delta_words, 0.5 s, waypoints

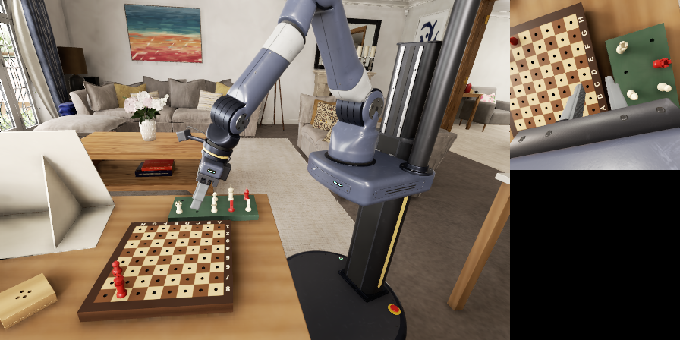R -131 311 543, -37 93 -5, -13 0 99, 36. Base. Camera 1182, 1 39 92, 100 -4 0

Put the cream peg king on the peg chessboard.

R right 67 down 4 away 135 cw 25 tipright 1 B500500500
